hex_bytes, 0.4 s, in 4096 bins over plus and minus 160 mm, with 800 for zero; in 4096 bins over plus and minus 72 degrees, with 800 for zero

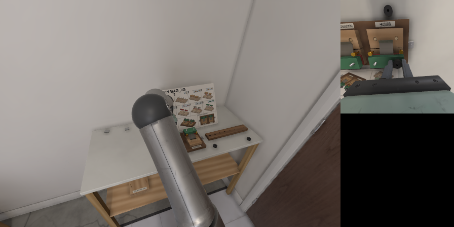R -22 596 603, 0 100 0, -94 0 -35, 25. Base. Camera 677, 0 59 81, 100 0 0

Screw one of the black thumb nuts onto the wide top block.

8047F8800801809805A31800800800
